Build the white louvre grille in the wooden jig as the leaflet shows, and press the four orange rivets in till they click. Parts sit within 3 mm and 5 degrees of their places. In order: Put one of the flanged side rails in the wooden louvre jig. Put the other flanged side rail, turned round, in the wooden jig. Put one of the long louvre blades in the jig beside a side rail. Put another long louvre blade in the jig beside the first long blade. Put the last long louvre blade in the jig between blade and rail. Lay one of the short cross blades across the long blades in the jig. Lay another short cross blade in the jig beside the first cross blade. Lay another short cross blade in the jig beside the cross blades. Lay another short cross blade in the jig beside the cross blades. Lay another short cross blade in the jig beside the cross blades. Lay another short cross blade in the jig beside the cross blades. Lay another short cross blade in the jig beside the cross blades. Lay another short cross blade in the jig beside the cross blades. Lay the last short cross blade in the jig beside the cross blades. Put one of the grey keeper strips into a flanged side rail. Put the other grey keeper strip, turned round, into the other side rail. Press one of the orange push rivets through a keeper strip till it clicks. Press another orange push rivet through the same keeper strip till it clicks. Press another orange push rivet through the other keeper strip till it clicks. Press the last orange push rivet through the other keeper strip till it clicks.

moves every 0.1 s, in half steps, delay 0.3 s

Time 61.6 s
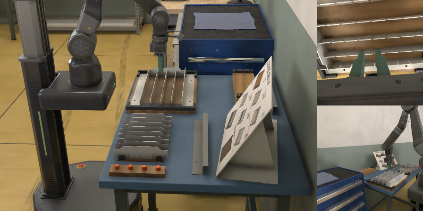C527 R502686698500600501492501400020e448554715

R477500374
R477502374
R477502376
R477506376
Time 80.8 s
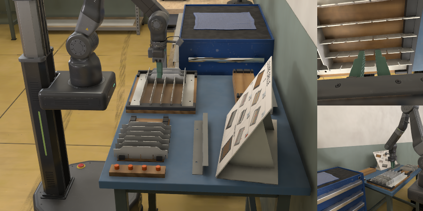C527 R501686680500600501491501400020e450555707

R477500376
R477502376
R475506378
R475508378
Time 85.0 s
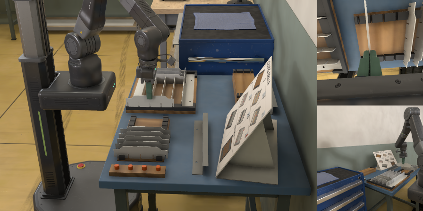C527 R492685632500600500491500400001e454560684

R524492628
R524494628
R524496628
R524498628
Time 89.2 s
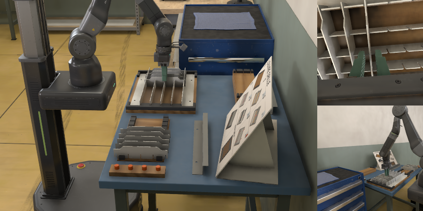C527 R506701708500600500491500400020e464560719

R483462414
R477474390
R476482380
R475488378
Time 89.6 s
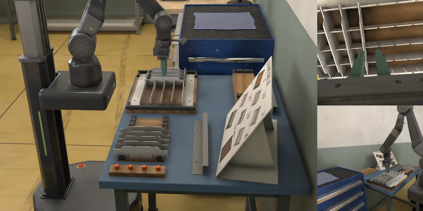C527 R505691703500600500491500400020e455556716

R477492378
R477494378
R477496376
R475498376
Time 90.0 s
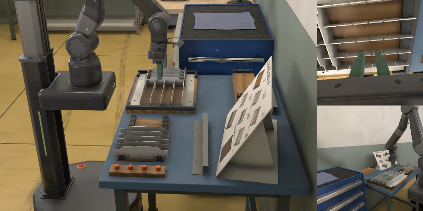C527 R501687678500600501491501400020e451555706

R475498376
R475500378
R477502378
R477504378
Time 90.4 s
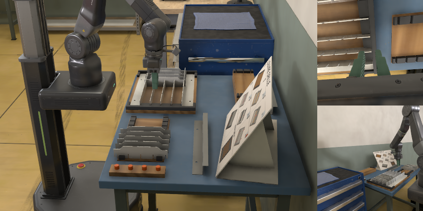C527 R496686652500600501491501400020e453557694

R477506378
R477514386
R478526398
R485534425
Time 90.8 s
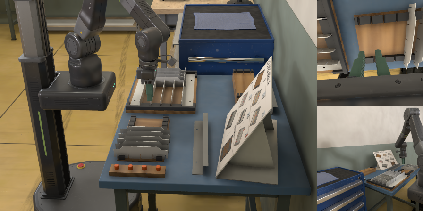C527 R492686625500600501491501400020e455562680

R492536461
R498526486
R500512498
hold
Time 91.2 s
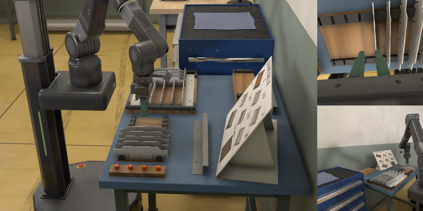C527 R488691604500600501491501400020e458570665

hold
hold
hold
hold
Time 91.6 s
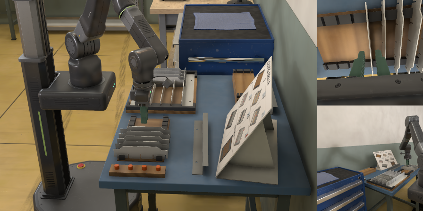C527 R487695602500600500491500400020e459572662

R499498504
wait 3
R498504502500500498500
R498514502
R498528500
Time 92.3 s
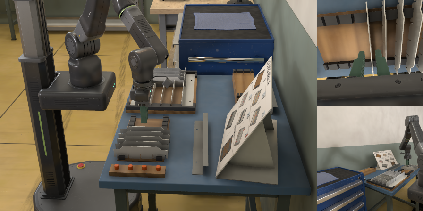C527 R487695602500600500491500400020e459572662

R500536500
R500530500
R498520502500500498480
hold
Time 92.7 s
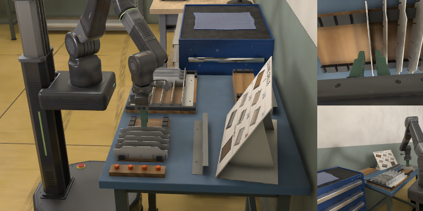C527 R487699602500600500491500400020e460573661

R498500502
hold
hold
hold
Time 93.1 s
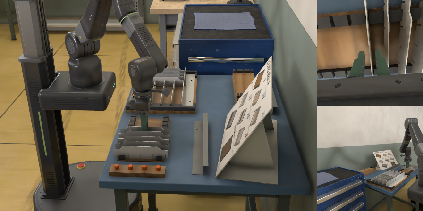C527 R487703602501600500491500400020e462576659

R498496502
R498486502500500502500
R498474502
R500464502
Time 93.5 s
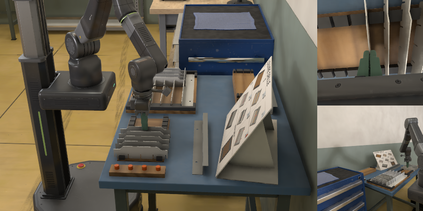C527 R487703602501600500491500400001e462576659

R499454504
R503446520
R506440542
R514450579
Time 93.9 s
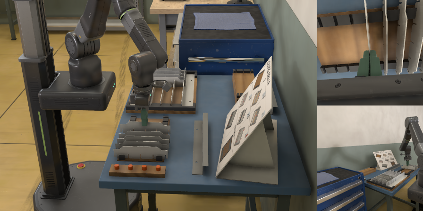C527 R487697602500600500491500400001e460574661

R521464608
R523474624
R521480626
R523484626500500500500
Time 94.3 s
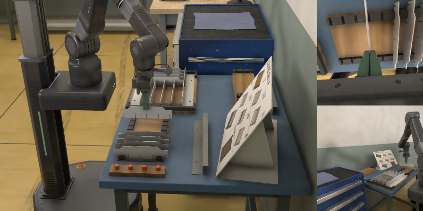C527 R490687614500600500491500400001e456566671

R524488628
R524490628
R524492628
R524494628
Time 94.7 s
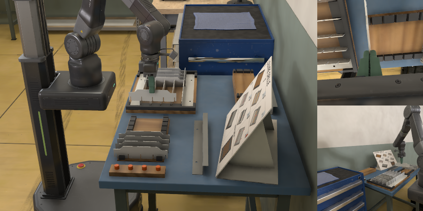C527 R495683641500600499491499400001e452559688

R524496628
R526498628
R525502626
R522514616
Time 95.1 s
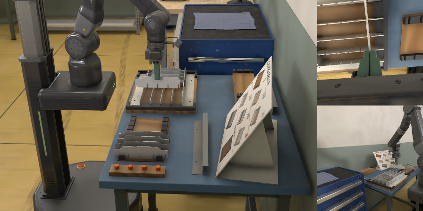C527 R499681668500600499491499400001e448555702

R519526598
R511534561
R506534527
R501522508
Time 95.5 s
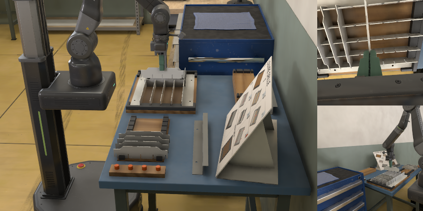C527 R504683694500600499491499400001e447554711

hold
hold
hold
hold
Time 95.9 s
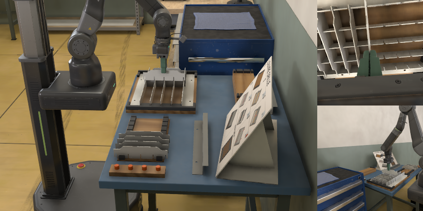C527 R505689699500600500491500400001e452555714

hold
hold
R500500498
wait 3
R498508500
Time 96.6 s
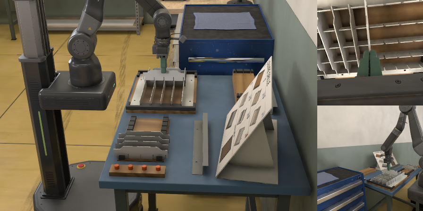C527 R505689699500600500491500400001e453555714

R498516500500500498500
R500520500
R498520500
R500528500
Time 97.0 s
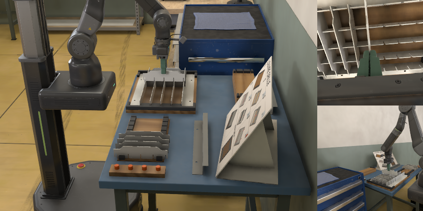C527 R505690699500600500491500400001e453556714

R498536500
R498534500
R498526500
R498514500
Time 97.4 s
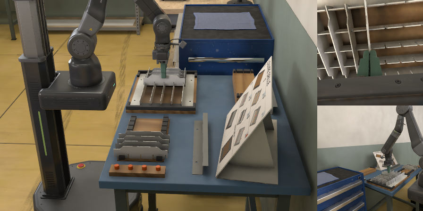C527 R505696699501600500491500400001e458558714

hold
hold
R500500500500500500519
hold
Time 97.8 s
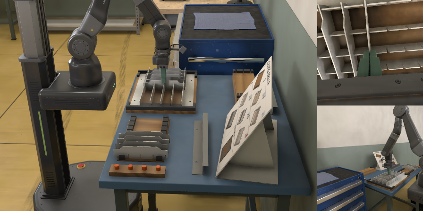C527 R505701699501600500491500400001e464560715

hold
hold
R498498500
hold
R498490500
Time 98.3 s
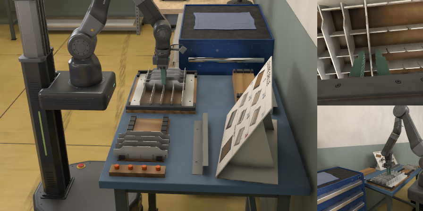C527 R505701699501600500491500400020e464560715

R498476500
R497462492
R494450477
R488450449
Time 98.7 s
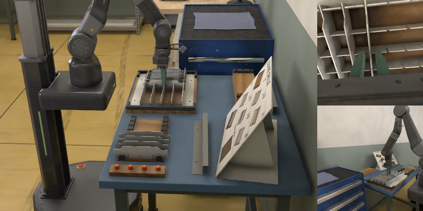C527 R505699699501600500491500400020e464560715

R483462416
R479476390
R478484380
R477488378
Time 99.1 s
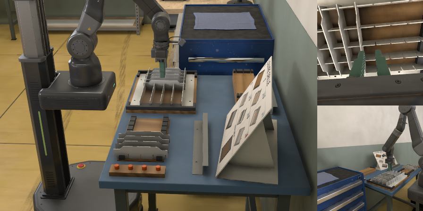C527 R504690692501600500491500400020e454556712

R475492378
R475496378
R477496378
R477498378
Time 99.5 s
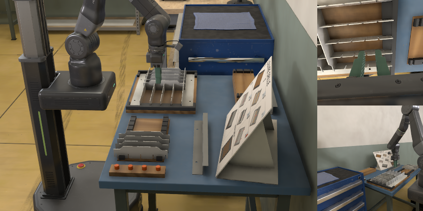C527 R499686666501600501491501400020e452556702

R475500376
R475502376
R477502378498500502500
R477504378
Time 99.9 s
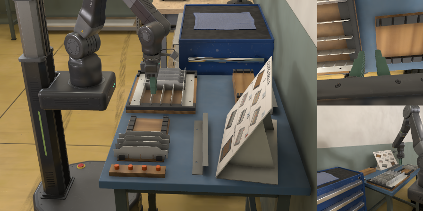C527 R495686640501600501491501400020e453558690

R477506378
R477514386
R479526400
R485534427
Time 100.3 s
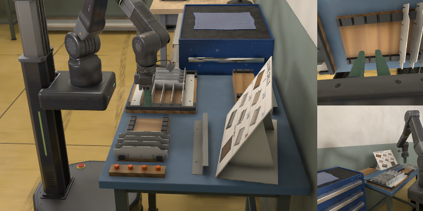C527 R490686613500600501491501400020e456564675

R492536463
R498526488
hold
R498500500
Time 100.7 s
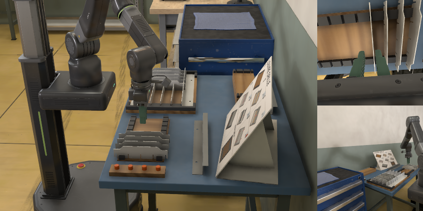C527 R487692594500600501491501400020e458573660

R498498502
hold
hold
hold
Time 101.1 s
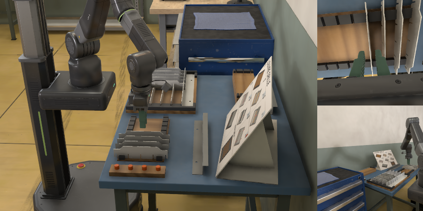C527 R487695593500600500491500400020e459575657

R499498504
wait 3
R498506502
R498514502
R498526502
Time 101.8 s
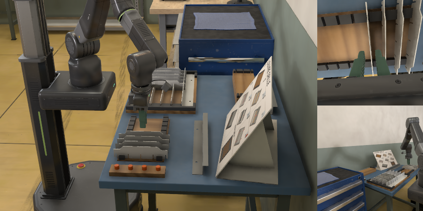C527 R487695593500600500491500400020e459575658

R498534500
R500532500
R500520502500500500480
R498508502
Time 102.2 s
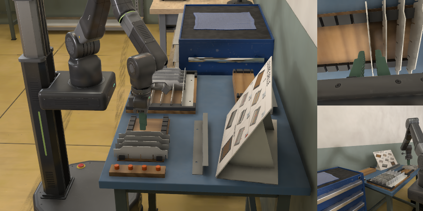C527 R487698593500600500491500400020e460576656

R498502502
hold
hold
hold
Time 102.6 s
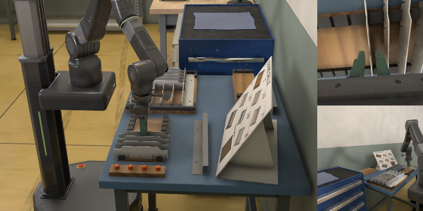C527 R487703593500600500491500400020e462579654

R498496502
R498486502
R498474502
R498462502
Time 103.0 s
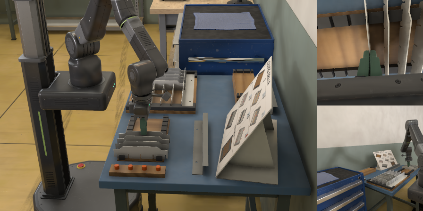C527 R487703593500600500491500400001e462579654

R499454504
R503444520
R508442541
R514450577
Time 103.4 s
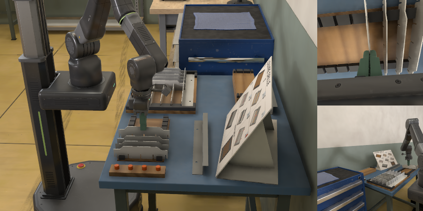C527 R487697593500600500491500400001e460577656

R518464606
R523474622
R523480626
R523484626
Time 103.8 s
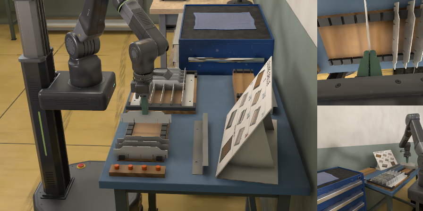C527 R489687605500600500491500400001e457569666

R524486628
R524490628
R524492628
R524494628
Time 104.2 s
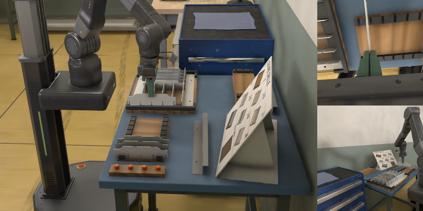C527 R494683632500600500491500400001e454560683

R524496628
R524498628
R523502624
R522514614
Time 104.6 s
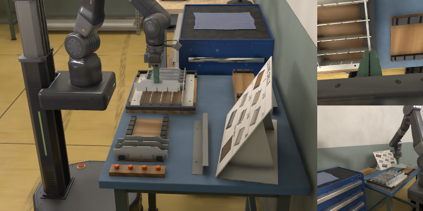C527 R499681659500600499491499400001e450556698

R519526596
R513532561
R507532529
R503522510
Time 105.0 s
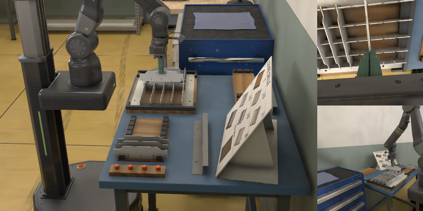C527 R503683685500600499491499400001e448554708

R500508502
hold
hold
hold
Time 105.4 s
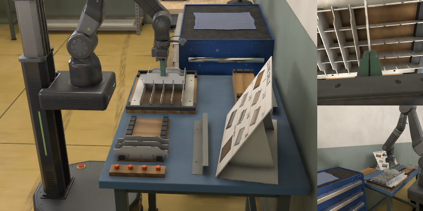C527 R504689691500600500491500400001e453556711

hold
R500500498
hold
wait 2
R498508500
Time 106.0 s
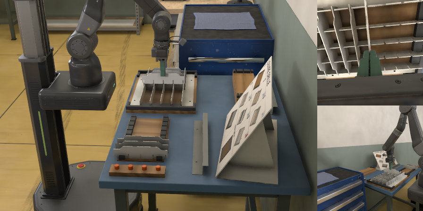C527 R504689690500600500491500400001e453556711

R498516500
R500520500
R500522500
R498530500
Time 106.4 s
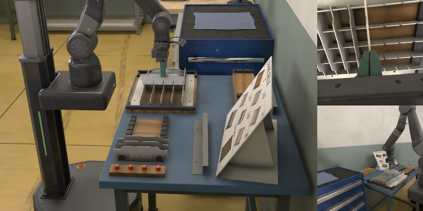C527 R504690690500600500491500400001e454556711

R498534500
R498532500
R498526500
R498514500
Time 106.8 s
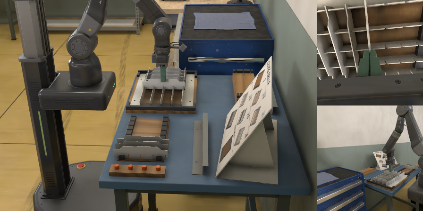C527 R505696690500600500491500400001e459558710

R500504500
hold
hold
R498500500500500500519
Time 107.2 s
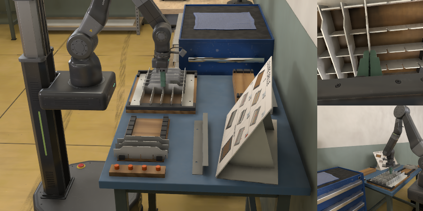C527 R504701690500600500491500400001e465561710

hold
hold
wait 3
R500490500
R500476500
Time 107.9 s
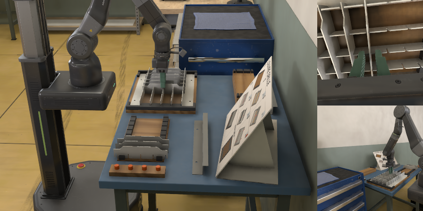C527 R504701690500600500491500400020e465561710

R497460492
R493450479
R488452449
R483464416
R479476392
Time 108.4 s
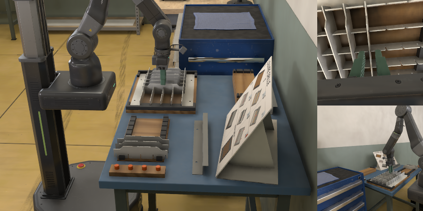C527 R505696690500600500491500400020e461559710

R476484382
R475488378
R477490378
R475494378
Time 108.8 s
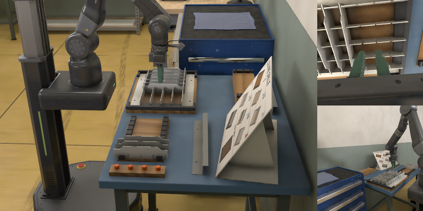C527 R502688673500600501491501400020e454556703

R475496378
R475498378
R478498380
R478500380
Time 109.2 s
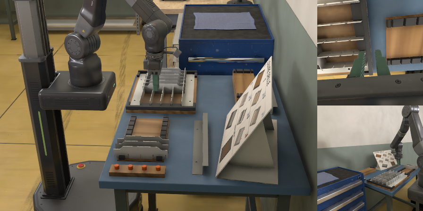C527 R497686647500600501491501400020e454558691

R475502378
R475506378
R476508380
R479514388
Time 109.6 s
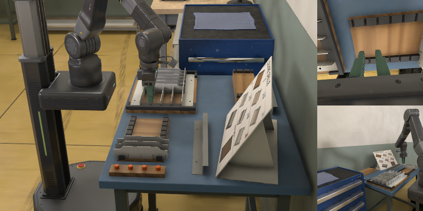C527 R492686621500600501491501400020e456563677

R481524402
R485532429
R492534463
R496526488
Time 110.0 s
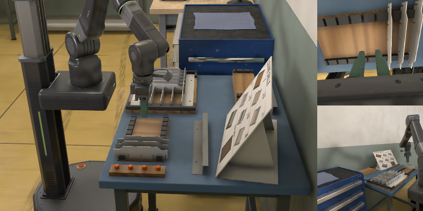C527 R488688595500600501491501400020e457572661

R498510498498500498500
hold
hold
R500500502
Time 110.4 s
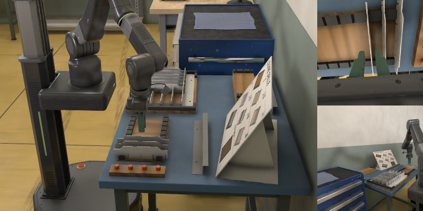C527 R486694585500600501491501400020e459579653

R500504502
R500510502
R498520502
R498532502
